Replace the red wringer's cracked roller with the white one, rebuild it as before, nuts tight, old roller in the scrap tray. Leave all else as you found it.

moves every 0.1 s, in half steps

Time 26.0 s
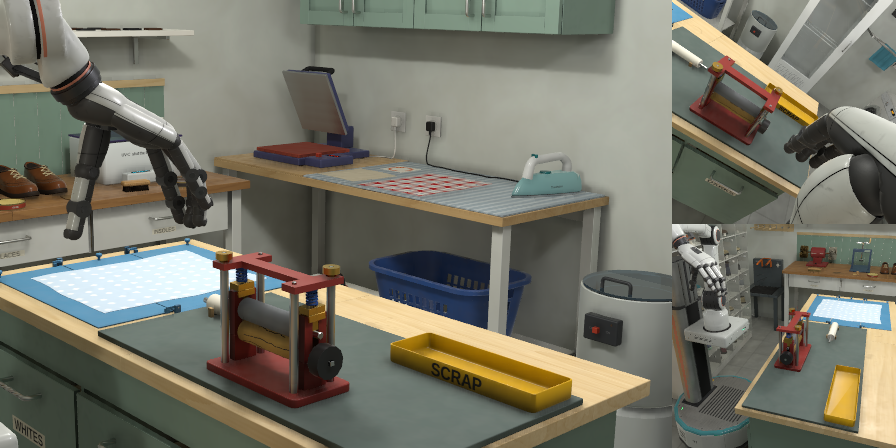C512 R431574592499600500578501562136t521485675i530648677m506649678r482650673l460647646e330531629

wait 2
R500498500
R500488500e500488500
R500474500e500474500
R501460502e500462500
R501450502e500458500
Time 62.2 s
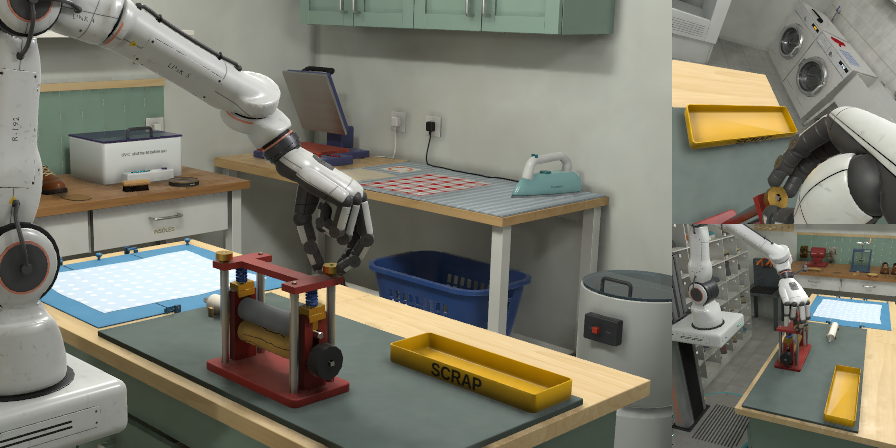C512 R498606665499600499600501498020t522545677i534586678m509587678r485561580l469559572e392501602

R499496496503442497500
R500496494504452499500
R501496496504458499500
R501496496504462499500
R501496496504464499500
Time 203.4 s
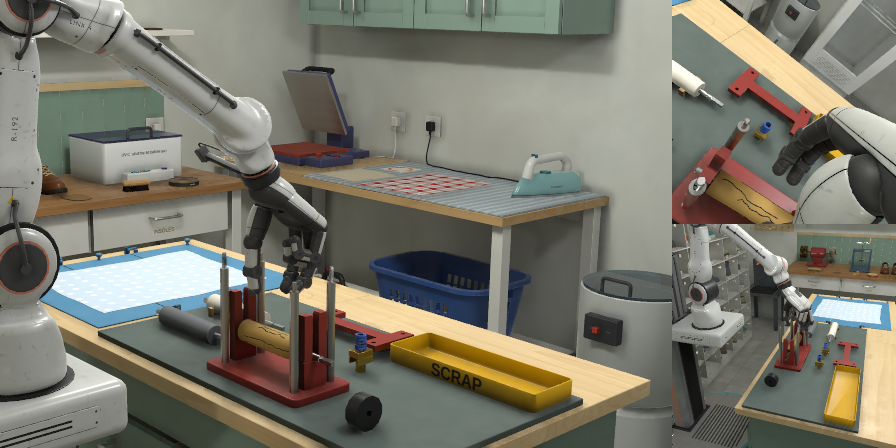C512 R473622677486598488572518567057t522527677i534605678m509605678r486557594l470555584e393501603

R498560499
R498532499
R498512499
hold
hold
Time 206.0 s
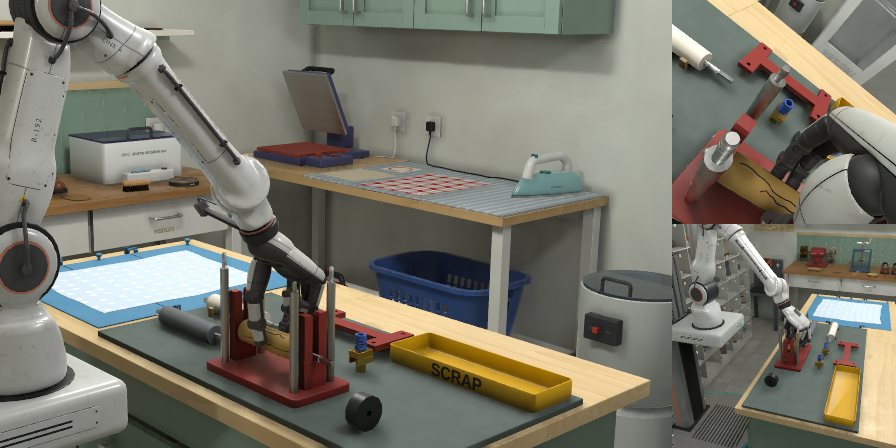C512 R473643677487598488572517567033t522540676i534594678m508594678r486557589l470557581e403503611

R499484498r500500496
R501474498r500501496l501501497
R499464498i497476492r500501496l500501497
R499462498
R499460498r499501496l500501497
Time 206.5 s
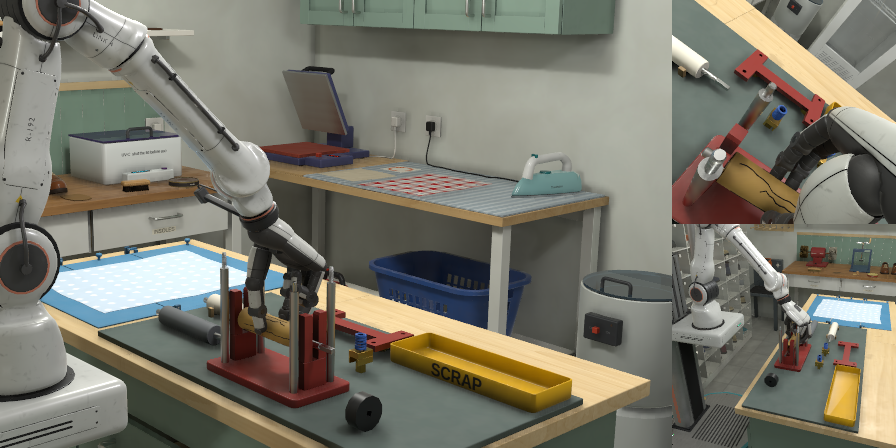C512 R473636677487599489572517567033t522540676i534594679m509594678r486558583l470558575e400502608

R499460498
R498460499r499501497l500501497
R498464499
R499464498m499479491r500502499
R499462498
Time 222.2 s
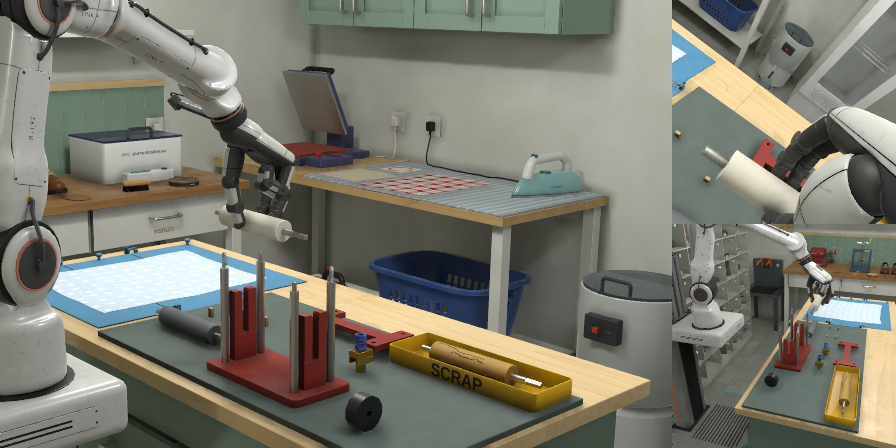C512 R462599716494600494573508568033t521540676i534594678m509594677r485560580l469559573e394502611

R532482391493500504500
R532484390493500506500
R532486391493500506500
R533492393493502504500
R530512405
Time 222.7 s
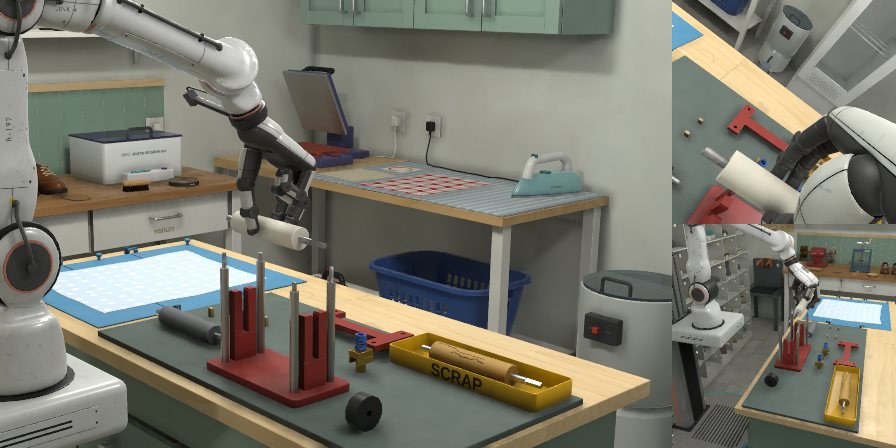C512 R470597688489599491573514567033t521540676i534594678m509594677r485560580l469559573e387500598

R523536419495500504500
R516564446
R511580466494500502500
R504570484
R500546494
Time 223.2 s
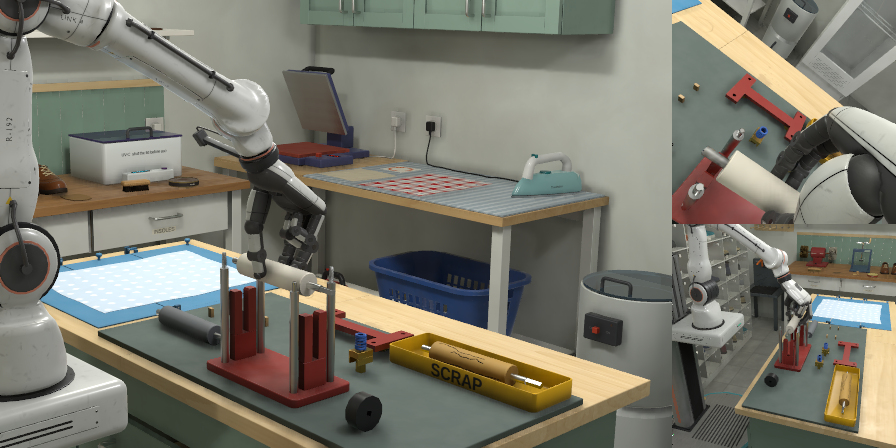C512 R473614677487598488572518567033t521540676i534594678m509594677r485560580l469559573e389501599

R499520498
hold
hold
hold
R499506498
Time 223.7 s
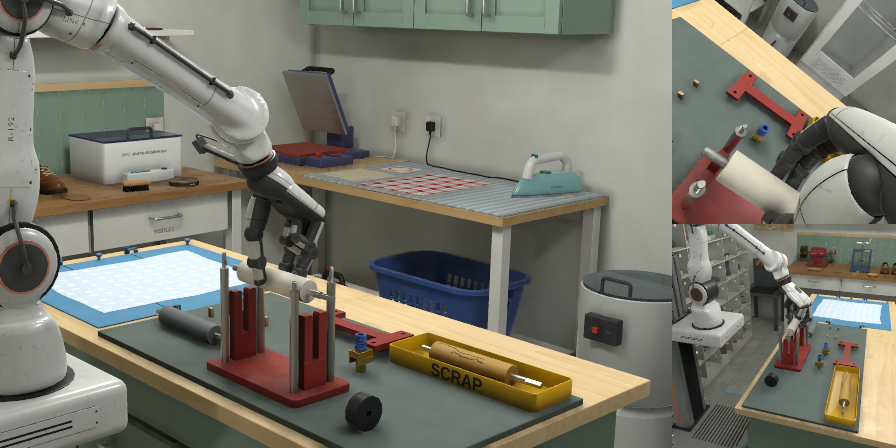C512 R473616677488598488572517567033t521540676i534594678m509594677r485560580l469559573e390501600

R501516498
R501522498500502500500
R502520499
R499522498
R499522498
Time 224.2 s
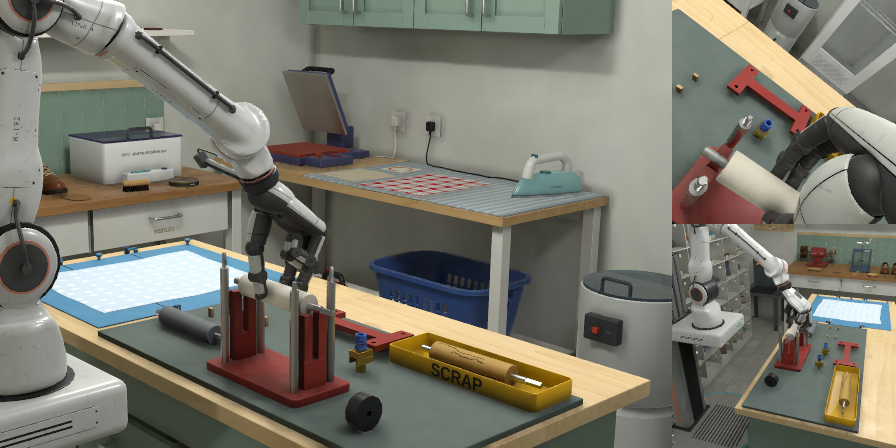C512 R474623677487598488573518566033t521540676i534594678m509594677r485560580l469559573e393501602

R499524496
R499524498
R499522498t506540485r500501499
R499522498
R499524498
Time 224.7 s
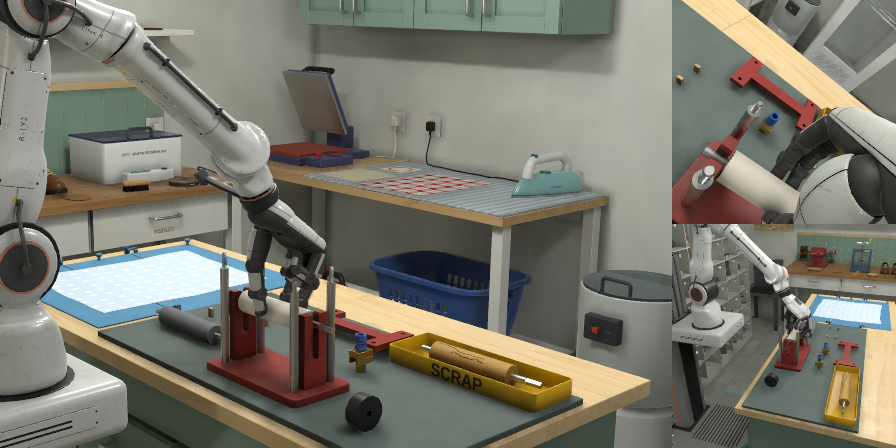C512 R474630677487598488573518566033t522540676i534594678m509594677r486561579l469559573e396501605

R498524499
R499524498
R499522498
R499522498
R499522498
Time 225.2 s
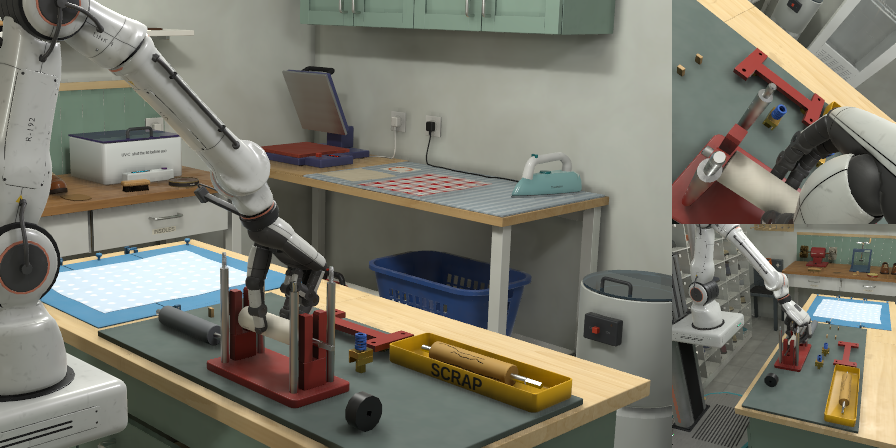C512 R474637677487598488573518566033t522540676i534594678m509594677r486561579l469559573e400502608

R499522498
R499522498
R499518496
R499512498
R499504498
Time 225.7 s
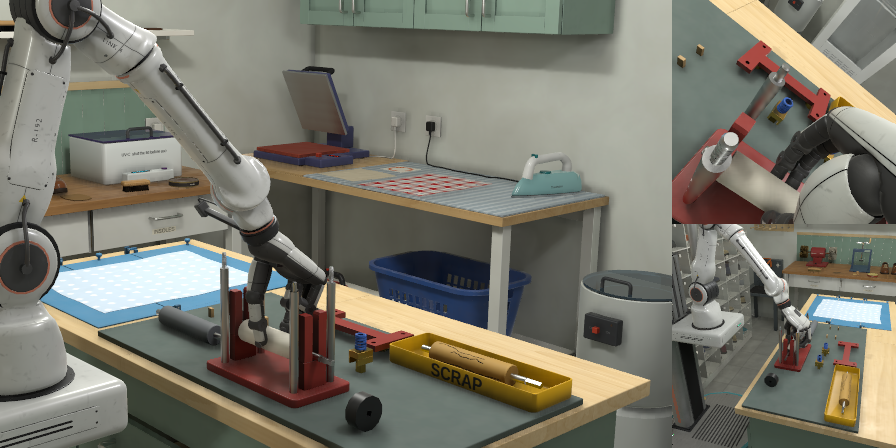C512 R474643677487598488573518566033t522540676i534594678m509594677r486561579l469559573e403503611

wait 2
R499502498t502521494i499488497m500490497
Rt501500500i500499500m500499500
Rt500499500i500501500m500501500
Rt500499500i500502500m500502500
R497500497t500499500i500503500m500502500
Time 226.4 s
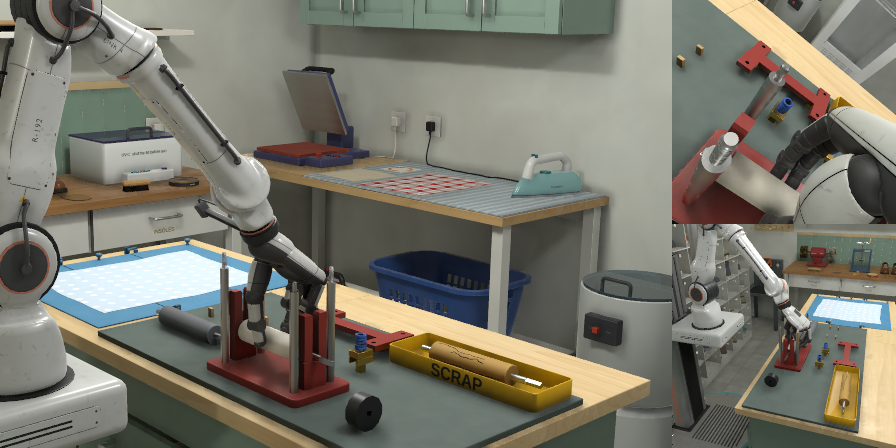C512 R474643677488598488573517566039t522537676i534596678m509596677r486561579l469559573e404503611

Rt500499500i500503500m500503500
Rt500491500i500508500m500509500r500498505l501498503
Rt500491500i500508500m500510500l500498504
Ri500505500m500506500r500498510l501497508
Rt500498500m500501500r500498507l500499505
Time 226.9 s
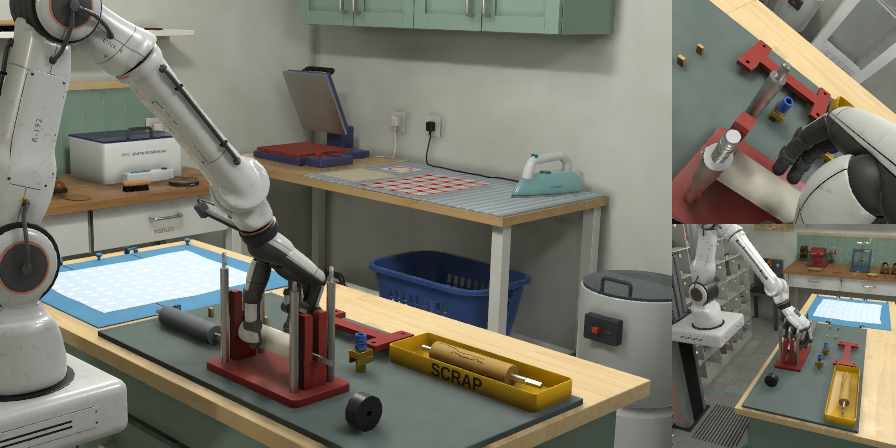C512 R473643677487598488573517566057t521528676i534605678m509606678r486558588l469556579e403503611

Rr500500505l501500504
Rr500500503l501500502
R499490498r500500503l501500502
R499474498l500500502
R500448500r500499502l500500502
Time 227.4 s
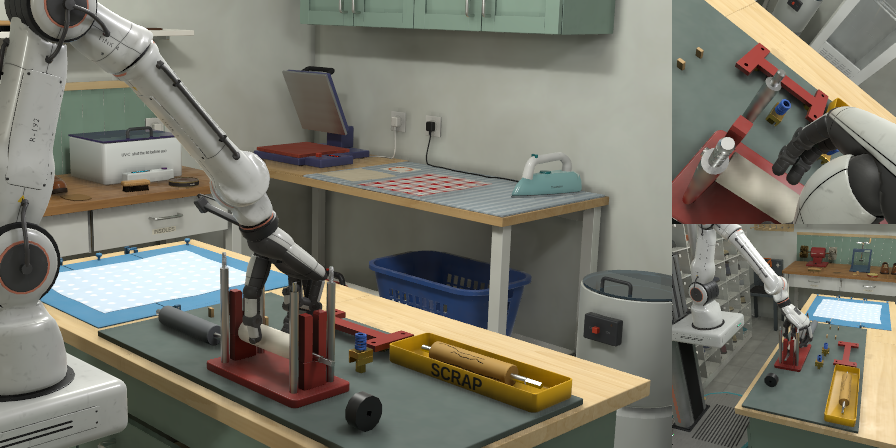C512 R473639677487598488573517566057t521528676i534605678m509606678r486558593l469556583e402503610

R500422500
R498406499l501499501
R498398499
R495394504
R489396511
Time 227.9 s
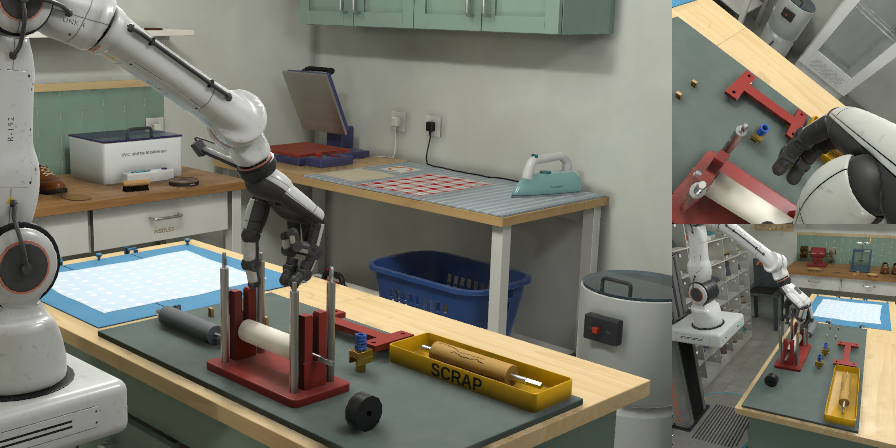C512 R473614678488599488573517566057t521528676i534605678m509606678r486557594l470555584e390501600

R478406525500498500500
R466420543501498498500
R453440561503500497500
R443468572503500497500
R439492579503498497500
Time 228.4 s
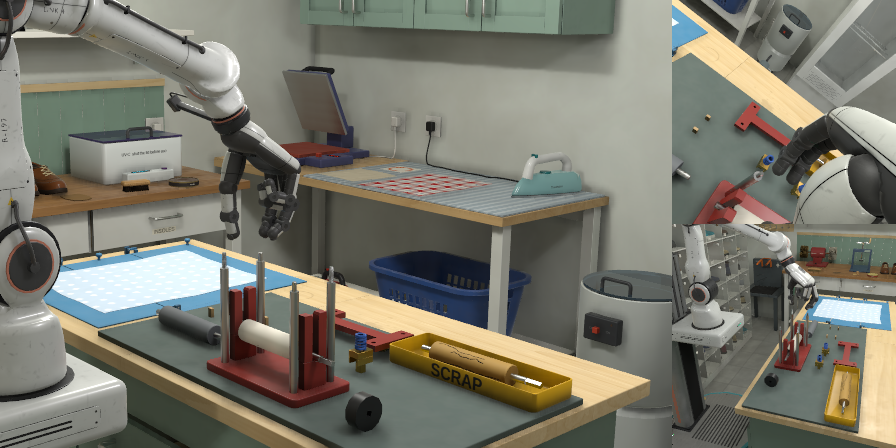C512 R462598692492599490573512567057t521528676i534605678m509606678r486557594l470555584e384500595

R436510582506498498500
R438518582508498498500
R437522580507500496500
R438522577505500496500
R437524578507498496500
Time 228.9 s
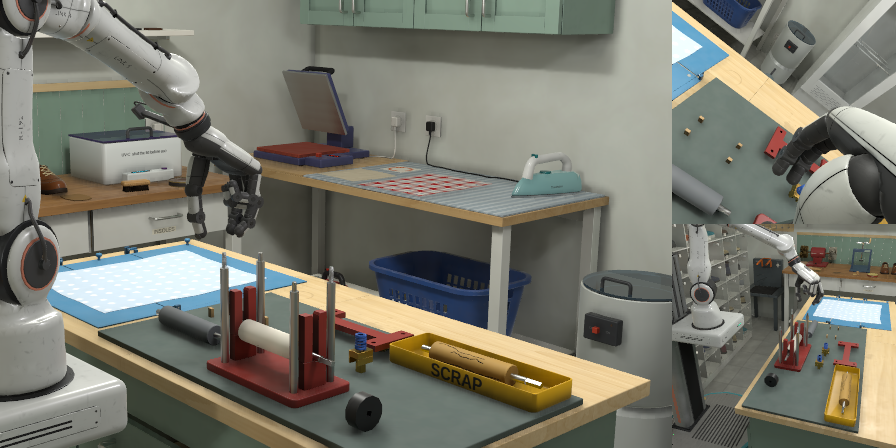C512 R445603715496600494573507568057t521528676i534605678m509606678r486557594l470555584e388501602

R440530577507498496500
R442540574508500498500
R450552566506500498500
R455566556505498496500
R463580546
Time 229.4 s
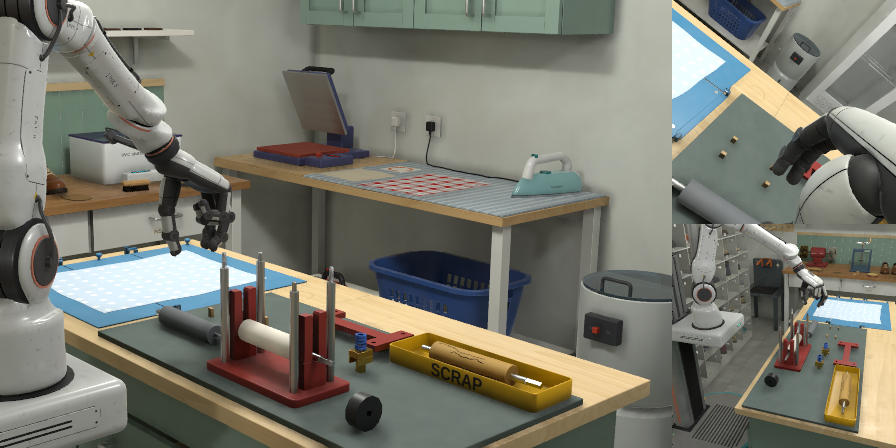C512 R431617733500600498573501569057t521528676i534605678m509606678r486557594l470555584e391503617

R474592532504500499500
R484596519
R493596506504500501500
R500578500
R503558495
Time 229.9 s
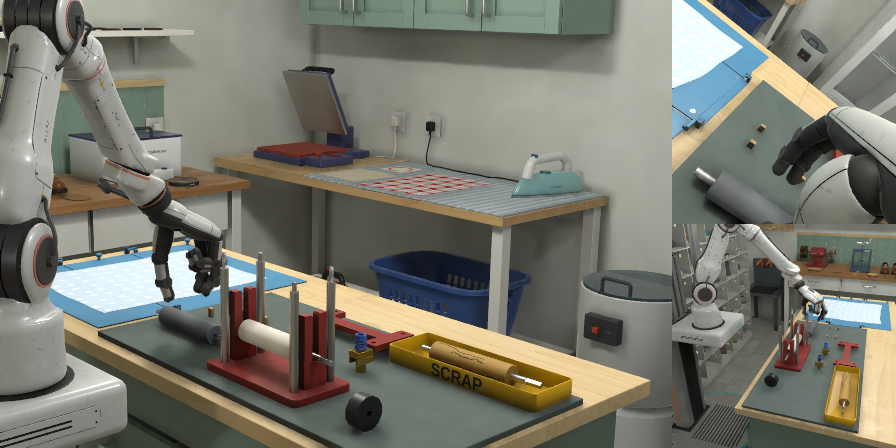C512 R427641738500600500573500569057t521528676i534605678m509606678r486557594l470555584e393509634

R503532495
hold
hold
hold
hold
R501510498
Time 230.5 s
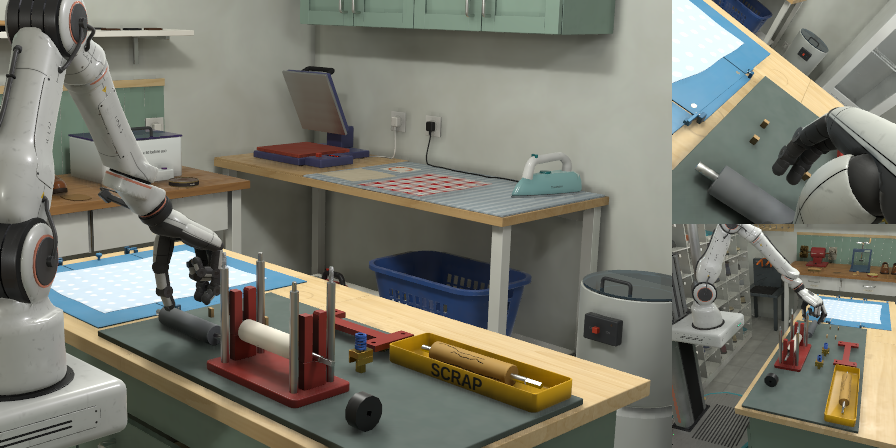C512 R427644738500600500573500569057t521528676i534605678m509606678r486557594l470555584e394510636

R501524498500502500500
R501538496
R499544496
R501538496
R501526498
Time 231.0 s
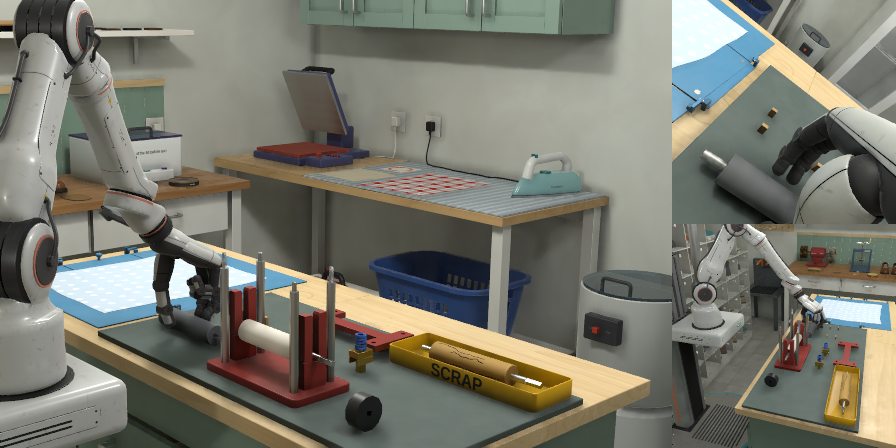C512 R428653737500600500573500568057t521528676i534605678m509606678r486557594l470555584e395513642

R499512498
R499502498
hold
hold
Rt500505500i500494500m500495500
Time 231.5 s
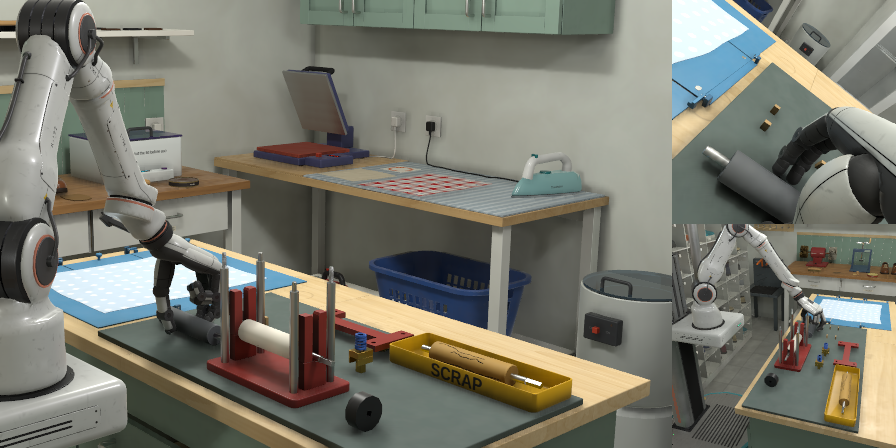C512 R428655737500600500573500568056t521528676i534605678m509605678r486557594l470555584e395514643

Rt500511500i500488500m500489500
Rt500511500i500488500m500489500
Rt500510500i499488500m500489500
Rt500502500i499498499m500498500
Rt501513496i498492497m500495497r500501498l500500499
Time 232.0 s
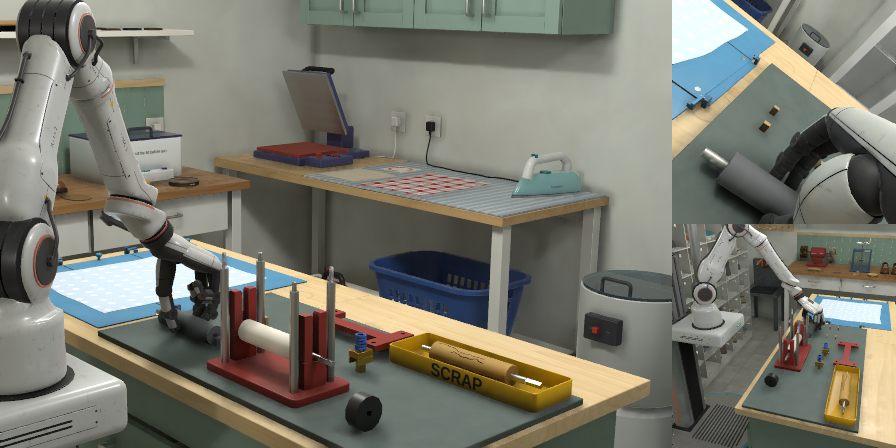C512 R428655738500600500573500568037t521536677i534594678m509594678r486557594l470555584e395514643

Rt503530490i498485495m499488494r500500496l501500496
Rt504541484i497478493m499482492r500500496l501501496
R499488498t504539485r500500496l501501496
R499470498t504540486i497476493m499480493r500500496l501501496
R499446498t504539486r500500496
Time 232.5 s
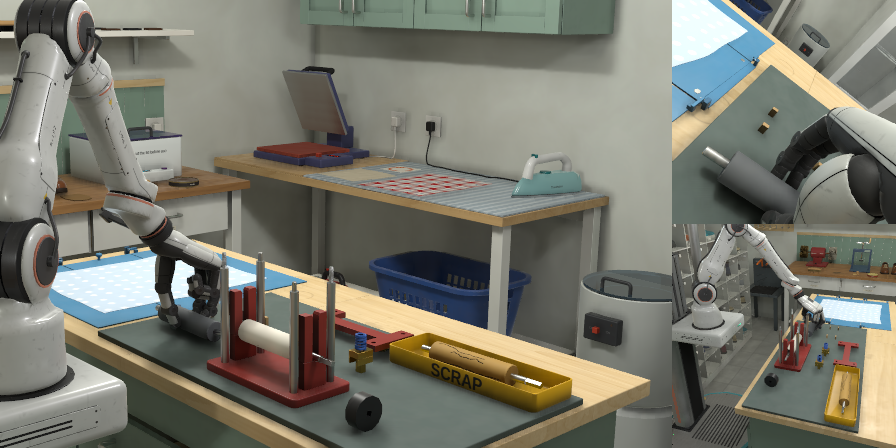C512 R428652737500600500573500568033t521539676i534594678m509594678r486557587l470557578e395513642

R499424498m499480492r500501496l500501497
R499412498t505540485i497477493r500501496l500501497
R499408498
R501408496r499501496l500501497
R504410493
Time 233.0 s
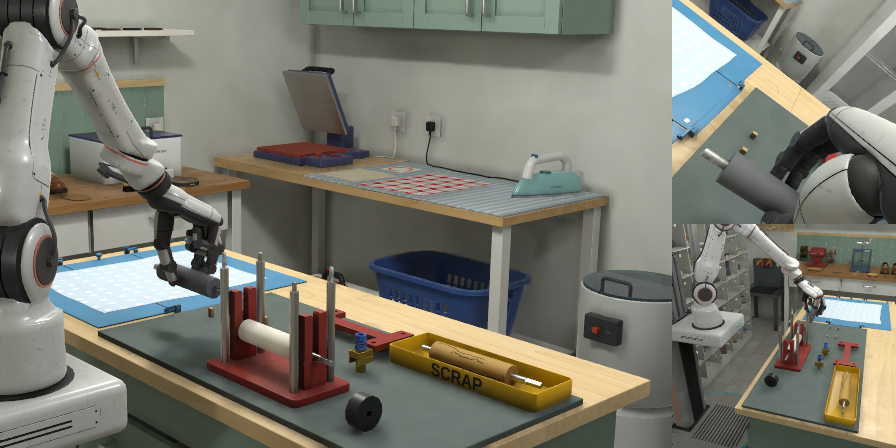C512 R428629737500600500574500568033t521539676i534593678m509594678r486558581l469558574e392506629

R509408487
R515410479498500501500r500502499l500501499
R524416466497500503500
R535420453497500503500
R544432442497500503500r499502499
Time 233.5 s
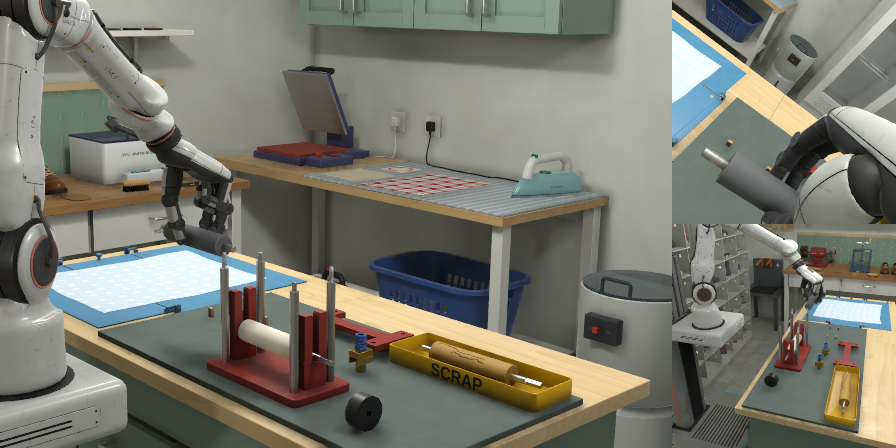C512 R434608729499600499574502568033t521539676i534593678m509594678r486560580l469559572e390502613

R552444432495500504500
R556462424495500504500
R561472421495500504500
R564478416493500506500
R564480416493500506500
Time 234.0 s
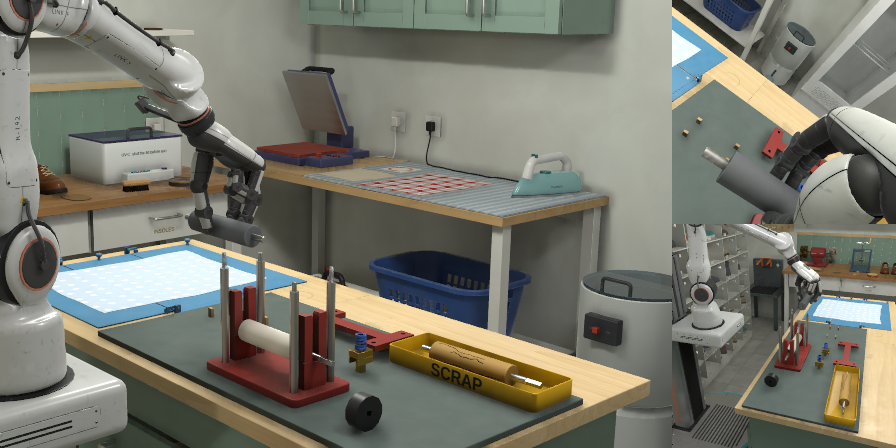C512 R449600708493600495573508568033t521539676i534593678m509594678r485561579l469560572e388501600

R562480418495500504500
R562482416494502502500
R562486416493502504500
R564490416493500504500
R558504424492500502500
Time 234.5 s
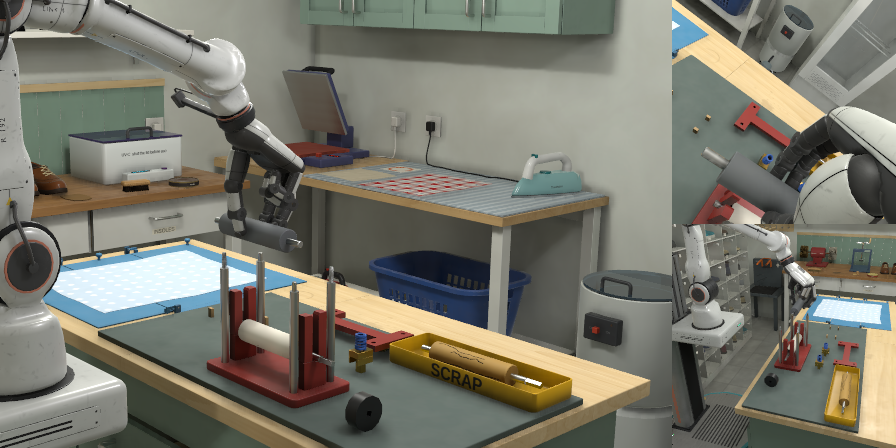C512 R466597687489599491573514567033t521539676i534593678m509594678r485561579l469560572e384501595

R548526435494500502500
R535552453
R522572473496500501500
R510572485
R503552495
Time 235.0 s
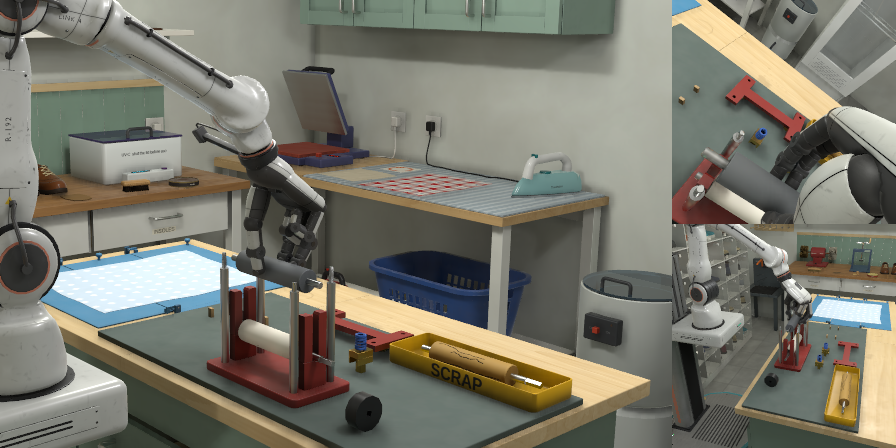C512 R473613678487598488572518567033t521539676i534593678m509594678r485561579l469560572e388501599

R499528498
R498508499
hold
hold
R500496500499500498500
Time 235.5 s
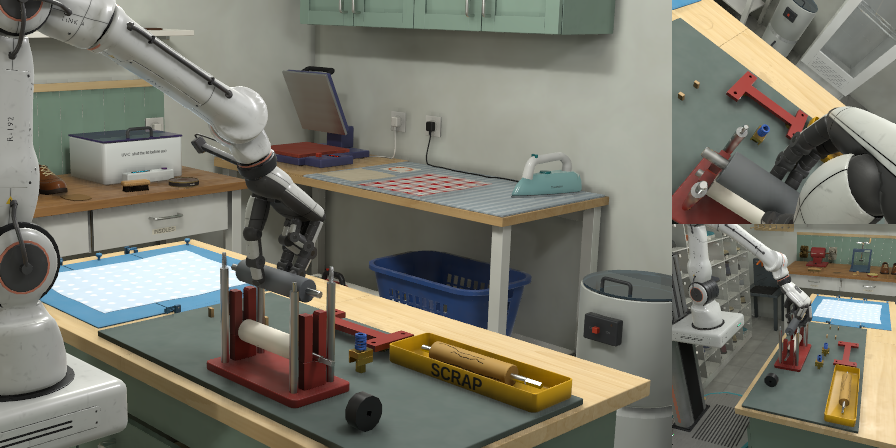C512 R473616678488599488573517567033t521539676i534593678m509594678r485561579l469560572e390501600

hold
hold
R501508498
R503518497500502500500
R501526498
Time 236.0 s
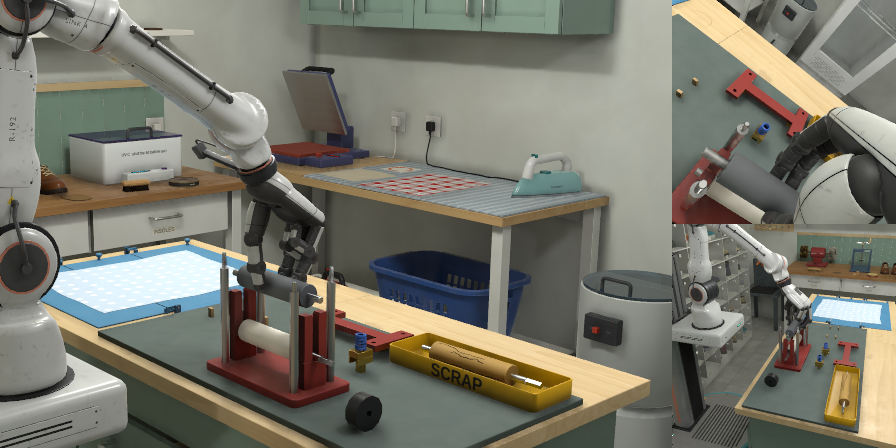C512 R473619678488599488573517566033t521539676i534593678m509594678r485561579l469560572e391501601

R501524498
R499526498
R499526498
R499526498
R499524498
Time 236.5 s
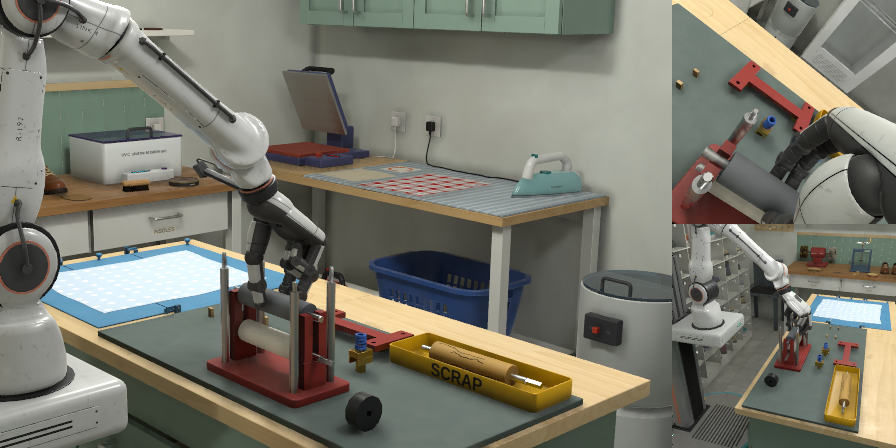C512 R473627678488598488573517566033t521539676i534593678m509594678r485561579l469560572e394501604

R499526496
R499526496
R499520498
R499516498
hold
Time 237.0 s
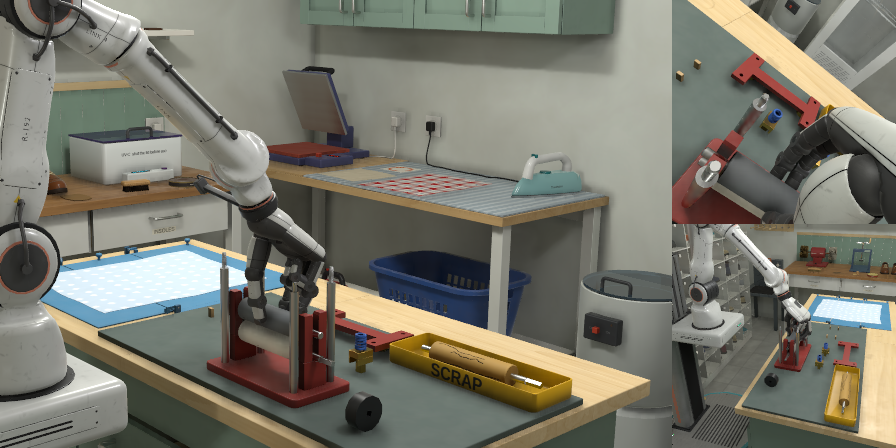C512 R473633677488598488573517566033t521539676i534593678m509594678r485561579l469560572e398502606

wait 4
R498498499
hold
hold
R498500499t504531490i497483495m499485494
Rt501511497i499494498m500495498
Rt500499500i500501500m500501500
Rt500499500i500501500m500501500
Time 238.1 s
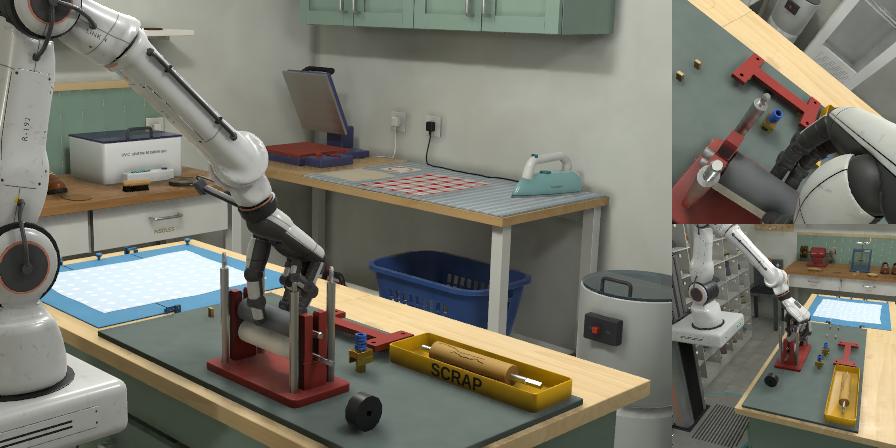C512 R473633678488599488573517566036t521538676i534595678m509595678r485561579l469560572e398502607

R499500498t500498500i500501500m500501500
Rt500498500i500502500m500502500
Rt500495500i500506500m500505500r500499502l500499502
Rt500494500i500507499m500507499
Rm500504500r500497508l501497507
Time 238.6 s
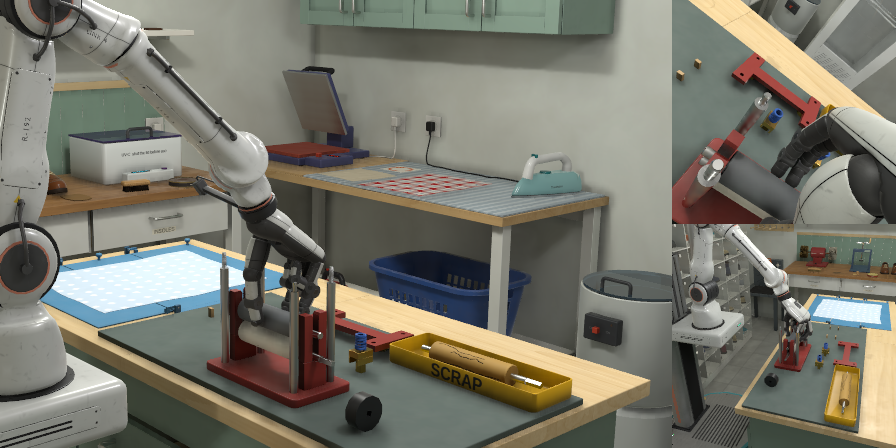C512 R473633677488599488573517566049t521531676i534602678m509602677r486560582l468558574e398502607

Rt500498500i500501500r500498505l501499504
Rr501496506l501498507
Rr501498505l501499506
R499496498
R499486498r500500503
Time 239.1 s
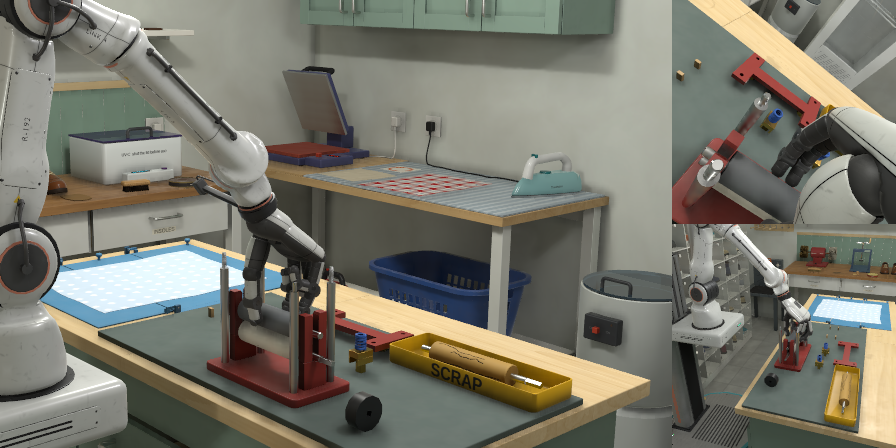C512 R473633677488599488573517566051t521530676i534602678m509602678r487556591l470556584e398502607

R499474498r499501502l501500501
R500458500r499501502
R500450500
R499454498
R498470499501500502500
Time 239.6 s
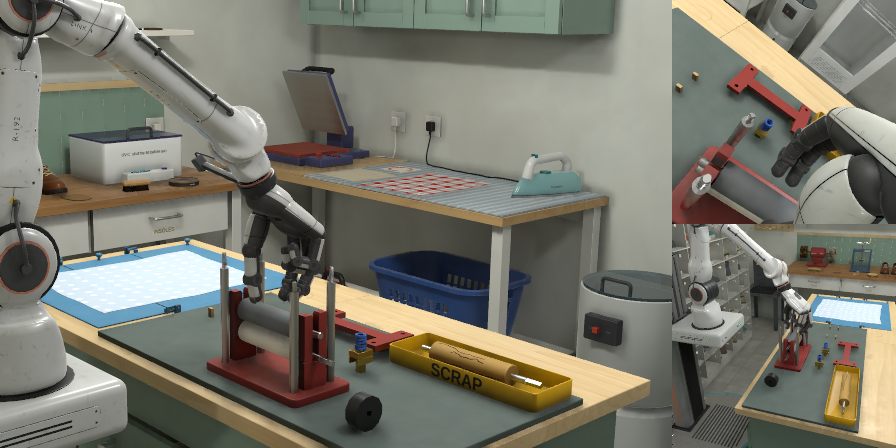C512 R473622677488599488573517566051t521530676i534602678m509602678r486557593l470556584e393501602

R500484500
hold
R499500498
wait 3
Rt500499501i499502501m500499499
Rt500490503i497514503m498486492
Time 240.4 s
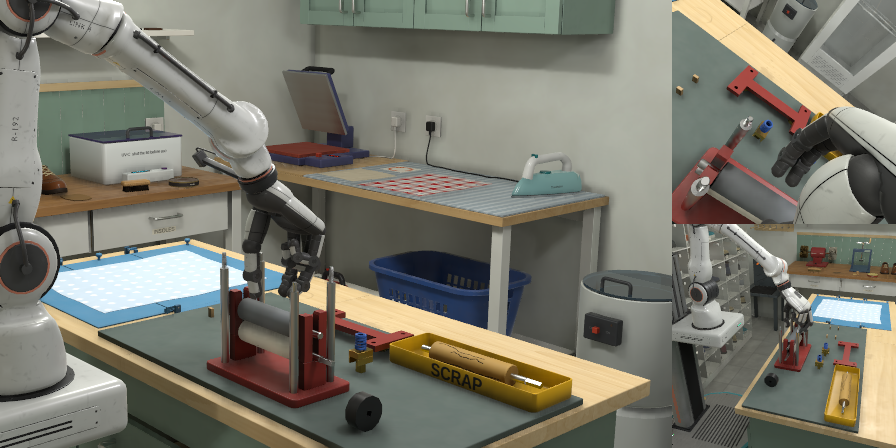C512 R473621678487599488573517566051t521530676i534603679m509602678r486557593l470556584e392501602

Rt500473503i494527502m498465467
Rt501466500i494538498m499465447
Rt501467496i492531495m503480448
Ri493517496m501494469
Rm500497487
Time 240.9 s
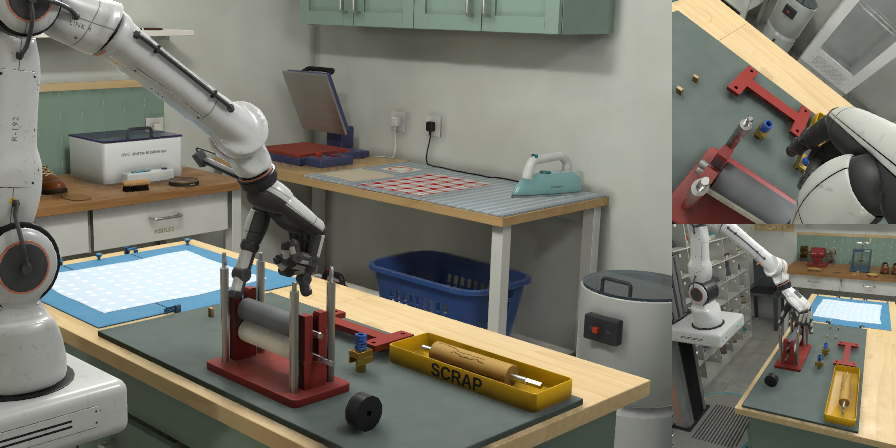C512 R473621678487599488573517566096t522487676i523647677m508563614r486557593l470556584e392501602

Rt500497499m500499491
hold
hold
hold
hold
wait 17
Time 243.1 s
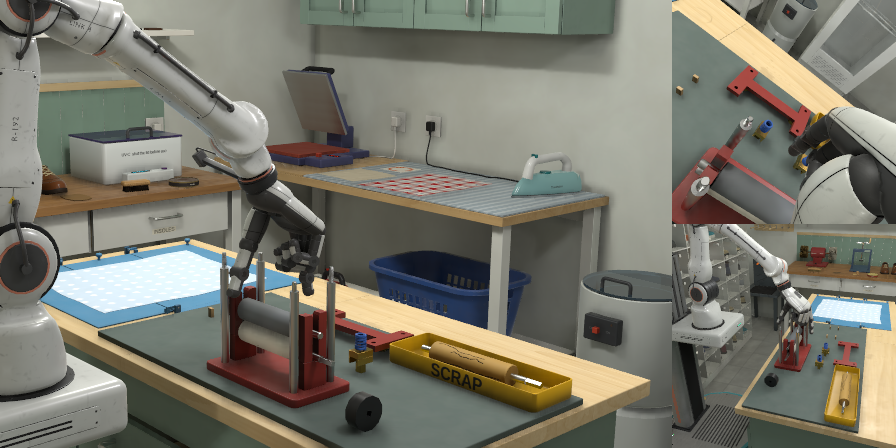C512 R473621678487599488573517566099t522485675i522648676m508562606r486557593l470556584e392501602

R499482498t500511501i500487502
R499462498t500516501i500482502
R501436496t500515501i500483501
R506420490500500500500t500513500i500487500
R516412475t500514500i500487500r500500501
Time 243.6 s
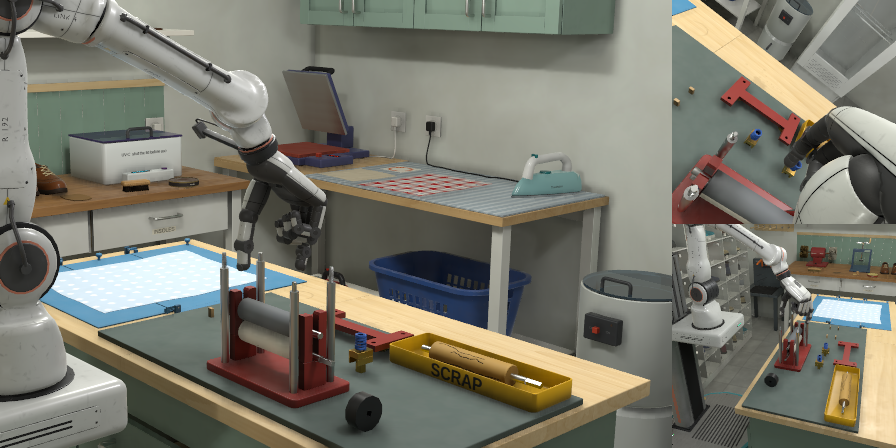C512 R474607676488599489573516566067t522505677i522625678m508562606r486557593l470556584e387500598

R528420457500500500500t500514500i500487500
R541438439t500511500i500494500
R550462426502500499500t500504500i500496500
R558484417t500503500
R561498413499500498500t500502500i500495500r500501499
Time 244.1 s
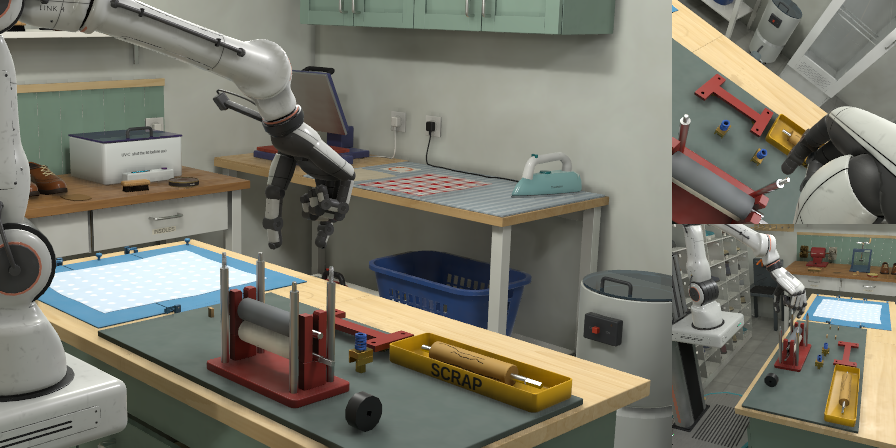C512 R487595659489599491573515566049t522518677i522614678m508562606r486557594l470556584e383501596

R559506413499500498500t500514499i501484499m500500496r500501497l500500497
R557508414499500498500t500503500i500497500m501500500r500501500l500499500
R556514416499500498500t499498500i499505500m500500501r500500501l500500501
R556524418499500496500
R553538423
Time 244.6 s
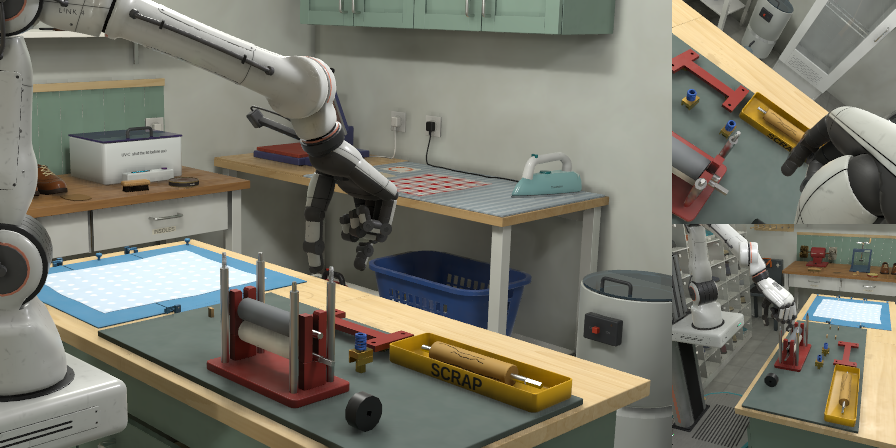C512 R503600636490599492573513567046t521520676i521613678m509562605r486557594l470556585e390501598

R547552429499502498500
R536572444499502498500
R528586457
R516594475499500496500
R507598488
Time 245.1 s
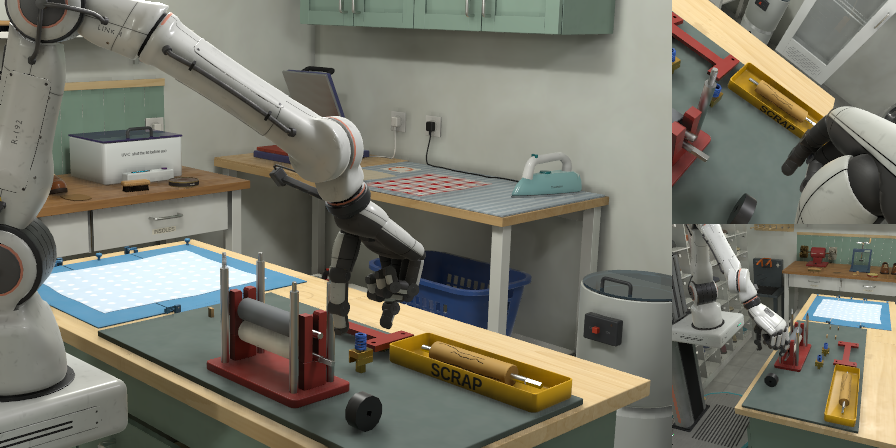C512 R511621625491599493574512567047t521520676i521613678m508562605r486557594l470556585e405502598

R501598496
R499586498
R496564501
R497542503
R497520503
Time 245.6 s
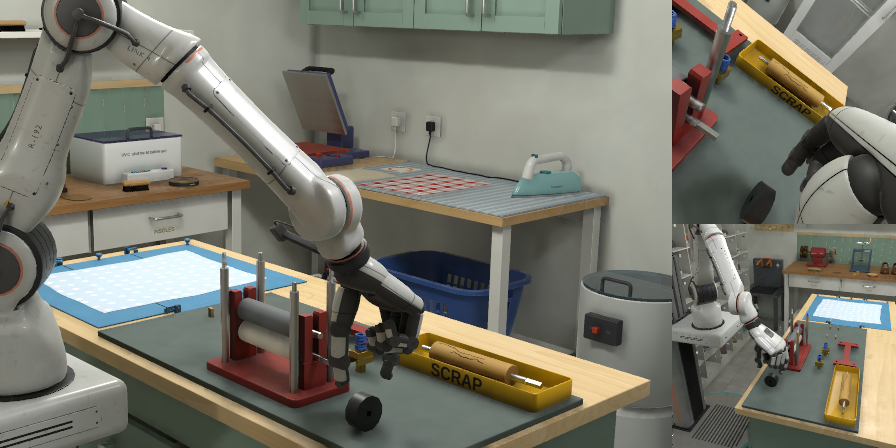C512 R511639624491599492574512567047t521520676i521613678m508562605r486557594l470556585e416506599

hold
R498498501
R498498501500500500500
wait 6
R498498501
hold
hold
hold
